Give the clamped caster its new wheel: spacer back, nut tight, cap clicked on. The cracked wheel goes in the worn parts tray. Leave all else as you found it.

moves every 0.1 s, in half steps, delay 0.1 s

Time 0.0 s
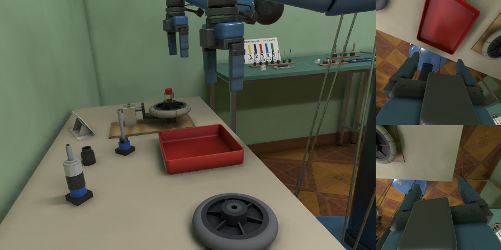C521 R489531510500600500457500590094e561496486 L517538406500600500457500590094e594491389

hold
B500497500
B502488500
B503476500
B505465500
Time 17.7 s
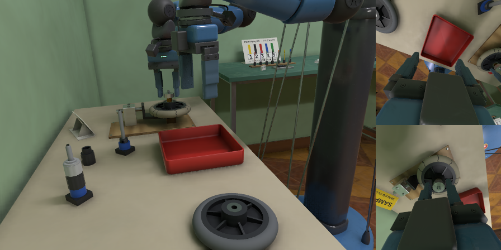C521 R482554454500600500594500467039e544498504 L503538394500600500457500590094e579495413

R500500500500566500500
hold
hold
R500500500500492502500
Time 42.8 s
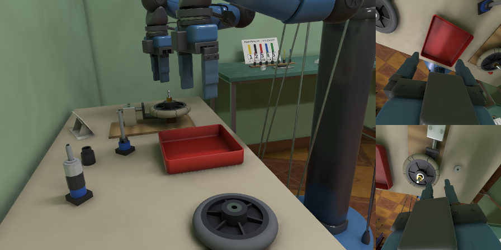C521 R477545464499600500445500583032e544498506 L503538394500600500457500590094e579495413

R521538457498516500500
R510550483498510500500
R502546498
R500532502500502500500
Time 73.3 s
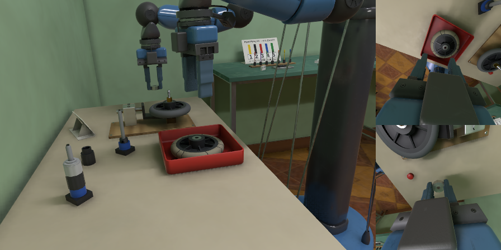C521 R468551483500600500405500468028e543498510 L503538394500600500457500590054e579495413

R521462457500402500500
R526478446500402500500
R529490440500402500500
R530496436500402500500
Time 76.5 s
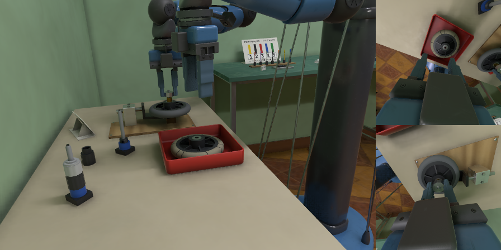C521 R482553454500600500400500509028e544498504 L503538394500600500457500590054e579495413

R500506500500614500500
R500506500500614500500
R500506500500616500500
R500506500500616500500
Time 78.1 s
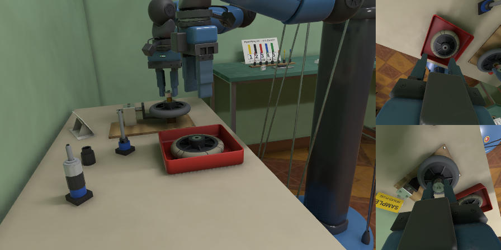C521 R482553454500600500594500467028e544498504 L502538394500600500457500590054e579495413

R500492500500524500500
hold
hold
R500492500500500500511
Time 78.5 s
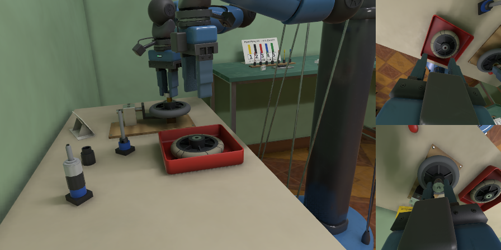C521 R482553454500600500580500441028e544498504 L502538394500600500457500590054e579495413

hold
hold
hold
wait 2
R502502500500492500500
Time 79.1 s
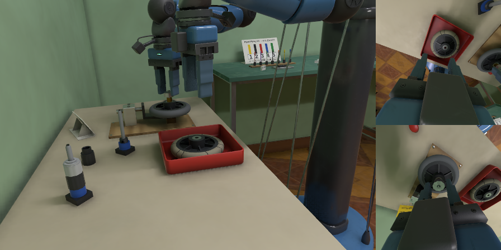C521 R482552454500600500580500441039e544498504 L503538394500600500457500590054e579495413

R502502500500450500500
R500500500500406500500
R500500500500388500500
R500500502500384500500
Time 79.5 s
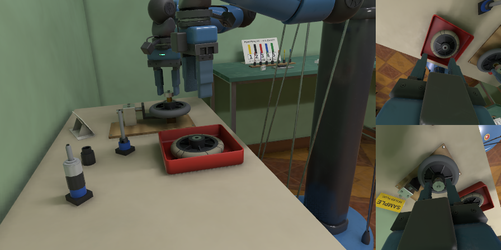C521 R482552453500600500600500496039e544498504 L502538394500600500457500590054e579495413

R502500502500384500500
R502500500500386500500
R500500500500386500500
R500500500500384500500
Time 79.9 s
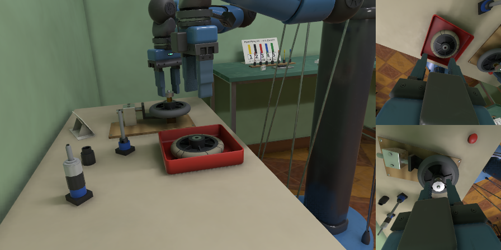C521 R482552454500600500567500575039e544498504 L502538394500600500457500590054e579495413

R500500500500384500500
R500500500500386500500
R500500500500384500500
R500500500500384500500
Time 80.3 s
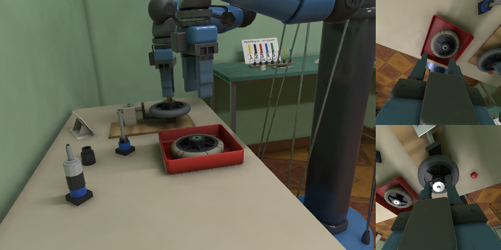C521 R482553454500600500495500600039e544498504 L502538394500600500457500590054e579495413

R500500500500384500500
R500500500500384500500
R500500500500386500500
R500500500500386500500
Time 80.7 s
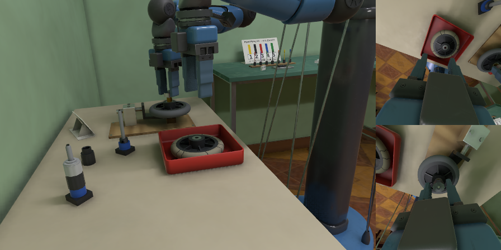C521 R482553454500600499414500550039e544498504 L502538394500600500457500590054e579495413

R500500502500384500500
R500500502500384502500
R502500500500384502500
R502500500500384500500
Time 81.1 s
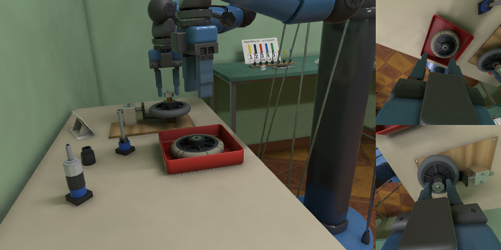C521 R482553454500600500406500465039e544498504 L502538394500600500457500590054e579495413

R500500500500384500500
R500500500500386500500
R500500500500386500500
R500500500500384500500
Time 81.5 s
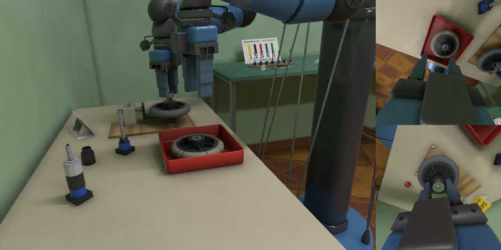C521 R482553454500600500468500405039e544498504 L502538394500600500457500590054e579495413

R500500500500384500500
R500500500500392500461
R500500500500434500500
R500500500500478500500
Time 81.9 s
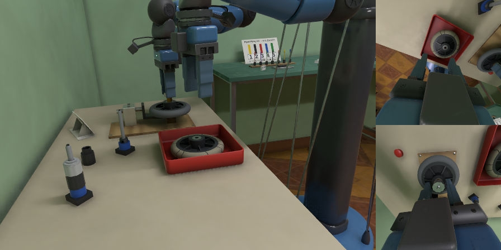C521 R482553454500600500539500408039e544498504 L502538394500600500457500590054e579495413

hold
hold
hold
R500498500500508500500
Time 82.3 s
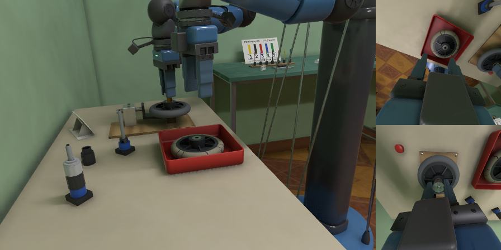C521 R482553454500600500541500409028e544498504 L502538394500600500457500590054e579495413

R500498500500550500500
R500500500500594500500
R500500500500612500500
R500500500500614500500
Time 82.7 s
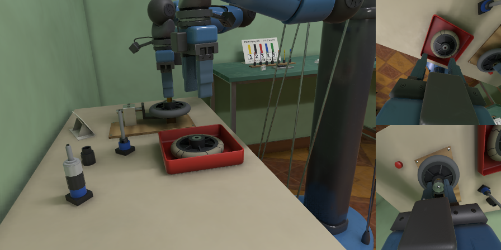C521 R482553454500600500483500401028e544498504 L502538394500600500457500590054e579495413

R500500500500616500500
R500500500500616500500
R500500500500616500500
R500500500500616500500
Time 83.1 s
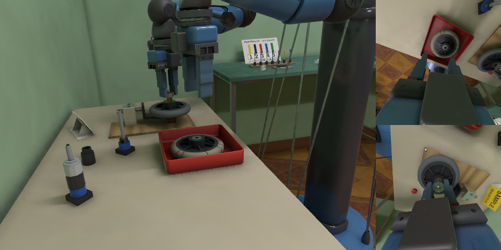C521 R482553454500600500413500451028e544498504 L503538394500600500457500590054e579495413

R500500498500614500500
R500500498500614500500
R500500498500616500500
R500500498502616500500
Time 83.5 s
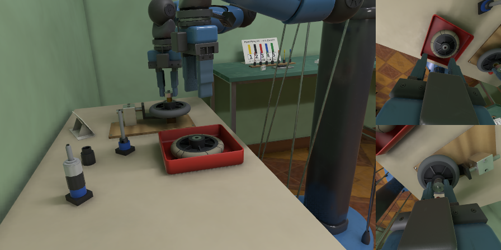C521 R482553454500600499407500537028e544498504 L503538394500600500457500590054e579495413

R500500498500614500500
R500500498500614500500
R498500500500616500500
R498500500500616500500
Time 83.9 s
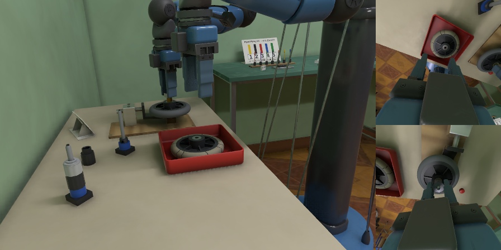C521 R482553454500600500469500595028e544498504 L503538394500600500457500590054e579495413

R498500500500616500500
R498500500500616500500
R498500500500616500500
R498500500500616500500
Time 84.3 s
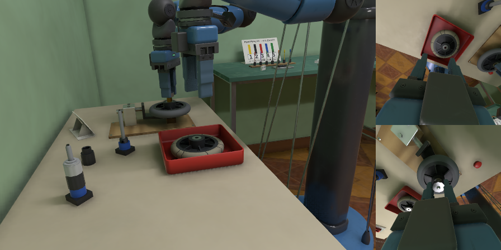C521 R482553454500600500555500584028e544498504 L503538394500600500457500590054e579495413

R498500500500614500500
R498500500500616500500
R500500500500616500500
R500500500500614500500
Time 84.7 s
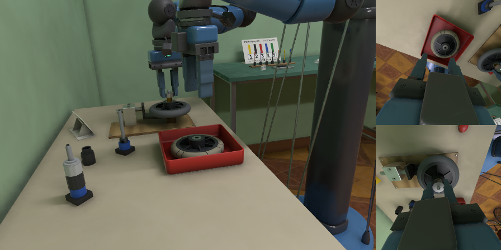C521 R482554454500600500599500511028e544498504 L503538394500600500457500590054e579495413

R500500500500616500500
R500500500500608500500
R500500500500566500500
R500498500500522500500
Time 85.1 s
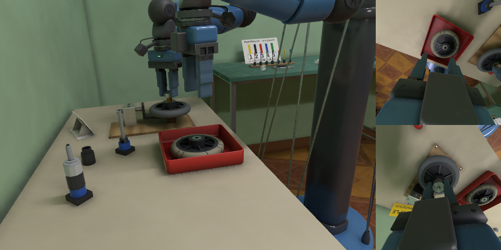C521 R482554454500600500582500442028e544498504 L502538394500600500457500590054e579495413

R500498500500504500500
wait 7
R500496500500500500511
hold
hold
hold
hold
hold
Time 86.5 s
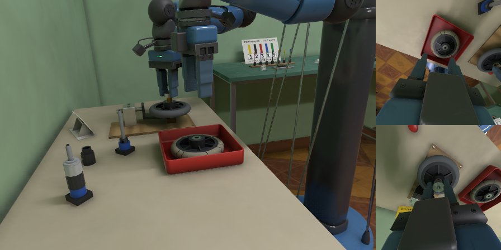C521 R482554454500600500581500441028e544498504 L502538394500600500457500590054e579495413

hold
hold
hold
hold
R500502502500474500500
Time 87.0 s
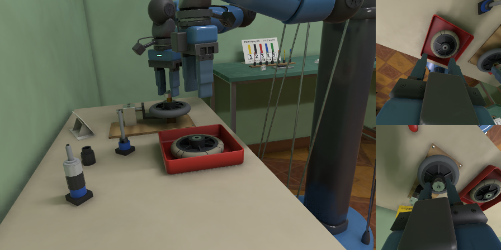C521 R482553454500600500581500441039e544498504 L502538394500600500457500590054e579495413

R500502500500426500500
R502500500500394500500
R502498500500386500500
R500498500500384500500
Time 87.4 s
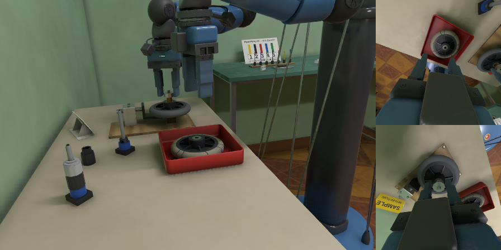C521 R482553454500600500600500496039e544498504 L502538394500600500457500590054e579495413

R500500500500384500500
R500500500500386500500
R500500500500386500500
R500500500500384500500
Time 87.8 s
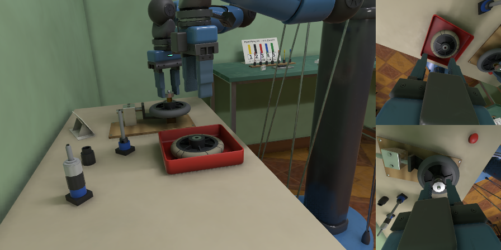C521 R482553454500600500567500575039e544498504 L502538394500600500457500590054e579495413

R500500502500384500500
R500498502500384500500
R502498500500386500500
R502500500500384500500
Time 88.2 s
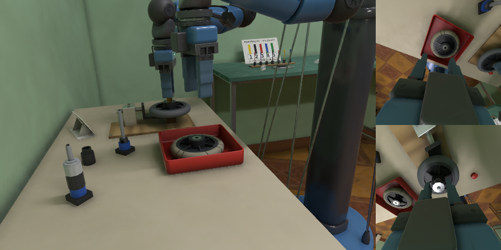C521 R482553454500600500495500600039e544498504 L502538394500600500457500590054e579495413

R500500500500384500500
R500500500500384500500
R500500500500386500500
R500500500500386500500
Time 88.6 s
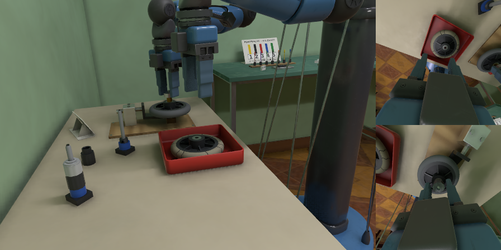C521 R482553454500600500413500550039e544498504 L502538394500600500457500590054e579495413

R500498500500384500500
R500498500500384500500
R500498500500386500500
R500500500500386500500
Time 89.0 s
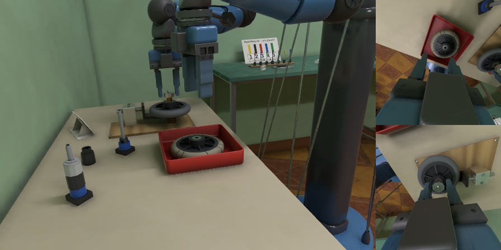C521 R482553454500600500406500465039e544498504 L502538394500600500457500590054e579495413

R500500500498384500500
R500500500498384500500
R500500500500386502500
R500500500500386502500
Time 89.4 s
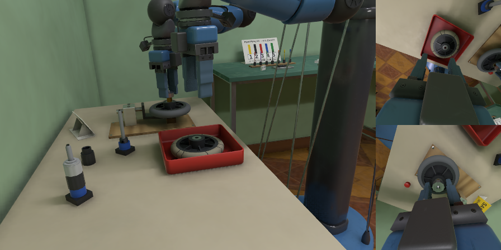C521 R482553454500600500468500405039e544498504 L502538394500600500457500590054e579495413

R502498500500384500500
R502498502500410500461
R500500500500458500500
R500500500500490500500
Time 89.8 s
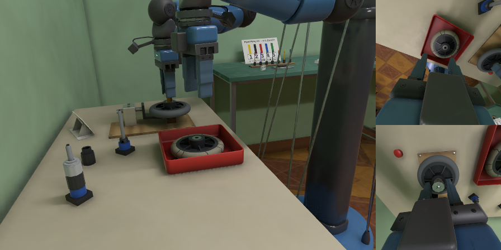C521 R482553454500600500539500408039e544498504 L502538394500600500457500590054e579495413

hold
hold
hold
hold
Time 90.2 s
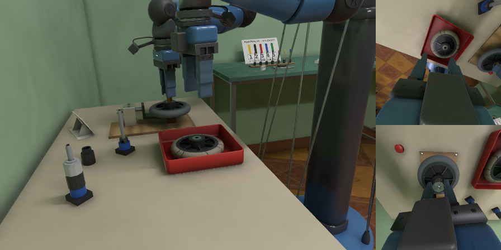C521 R482553454500600500540500409028e544498504 L502538394500600500457500590054e579495413

hold
R500500500500526500500
R500500500500574500500
R500500500500606500500
R500500500500614500500
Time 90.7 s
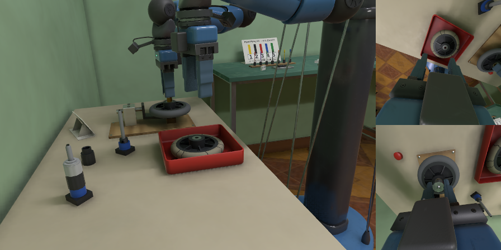C521 R482553454500600500515500401028e544498504 L502538394500600500457500590054e579495413

R500500500500614500500
R500500500500614500500
R500500500500616500500
R500500500500616500500
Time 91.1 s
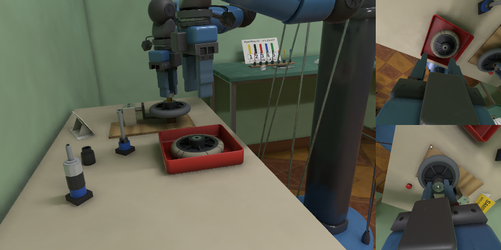C521 R482553454500600500434500425028e544498504 L503538394500600500457500590054e579495413

R500500500500616500500
R500500500500616500500
R500500498500616500500
R500500498500616500500
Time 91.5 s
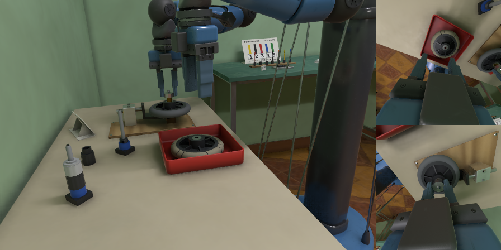C521 R482553454500600500401500515028e544498504 L503538394500600500457500590054e579495413

R500500498500616500500
R500500500500614500500
R500500500500614500500
R500500500500616500500
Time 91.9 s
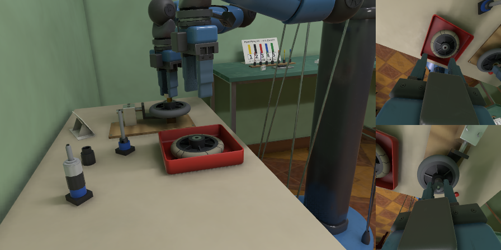C521 R482553454500600500440500580028e544498504 L503538394500600500457500590054e579495413

R500500500500616500500
R500500500500616500500
R500500500500616500500
R500500500500616500500
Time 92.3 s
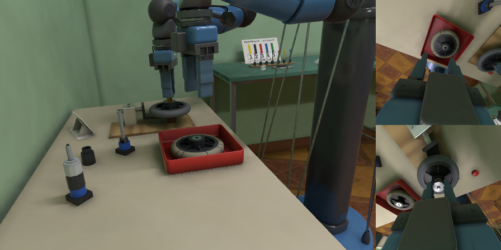C521 R482553454500600500535500594028e544498504 L503538394500600500457500590054e579495413

R500500500500616500500
R500500500500616500500
R500500500500614500500
R500500500500614500500
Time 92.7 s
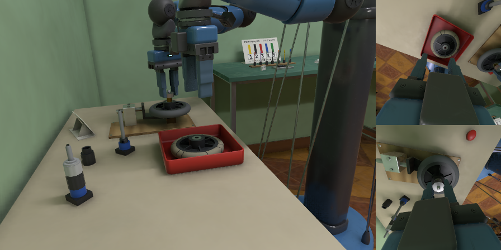C521 R482553454500600500595500532028e544498504 L502538394500600500457500590054e579495413

R500500500500616500500
R500500500500616500500
R500500500500590500500
R500500500500542500500
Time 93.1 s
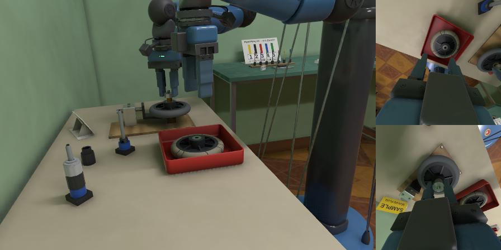C521 R482553454500600500586500450028e544498504 L502538394500600500457500590054e579495413

R500500500500510500500
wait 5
R500502500
hold
hold
R500502500500500500511
hold
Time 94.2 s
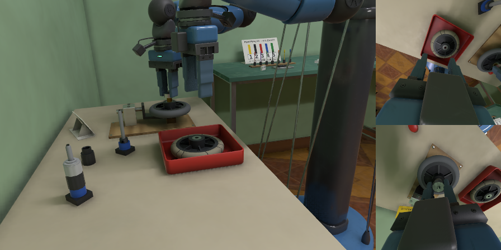C521 R482553454500600500581500441028e544498504 L503538394500600500457500590054e579495413

hold
hold
hold
hold
R500498500500474500500
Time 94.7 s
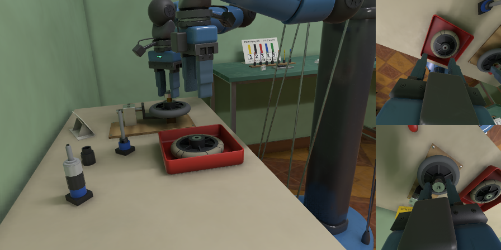C521 R482554454500600500581500441039e544498504 L502538394500600500457500590054e579495413

R500498500500426500500
R500500500500394500500
R500500500500386500500
R500500500500386500500
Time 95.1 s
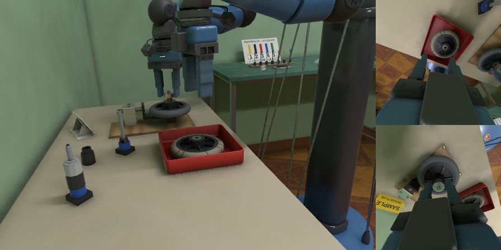C521 R482554454500600500600500496039e544498504 L502538394500600500457500590054e579495413

R500498500500386500500
R502498500500384500500
R502500500500384500500
R500500502500384500500
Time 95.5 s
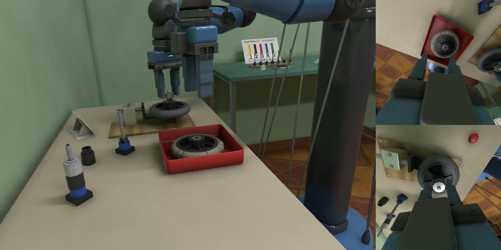C521 R482554454500600500566500575039e544498504 L502538394500600500457500590054e579495413

R500500502500384500500
R500500500500386500500
R500500500500384500500
R500500500500384500500
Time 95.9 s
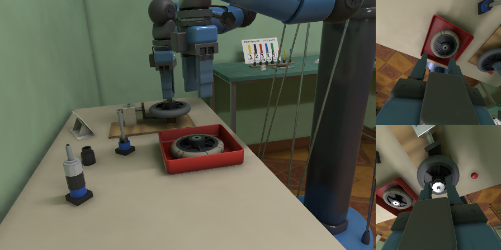C521 R482554454500600500484500599039e544498504 L502538394500600500457500590054e579495413

R500500500500386500500
R500498500500384500500
R500498500500384500500
R500500500500384500500
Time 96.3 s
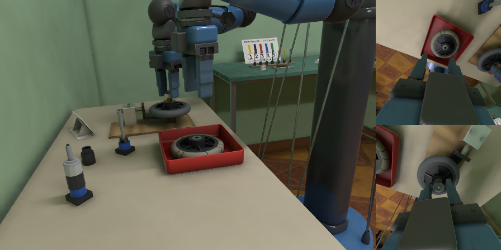C521 R482554454500600500419500559039e544498504 L502538394500600500457500590054e579495413

R500500500500386500500
R500498500500386500500
R500498500500384500500
R500500500500384502500
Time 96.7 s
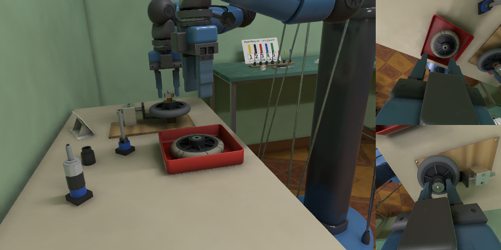C521 R482554454500600500403500476039e544498504 L502538394500600500457500590054e579495413

R502500500500384502500
R502500500500384500500
R500500500500386500500
R500500500500386500500
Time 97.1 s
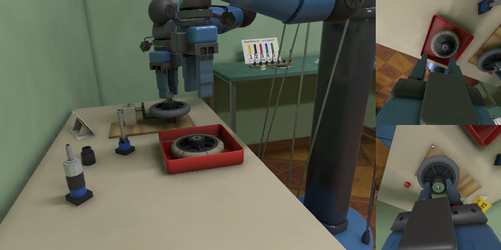C521 R482554454500600500468500405039e544498504 L502538394500600500457500590054e579495413

R500498502500384500500
R500498502500410500461
R500500500500458500500
hold
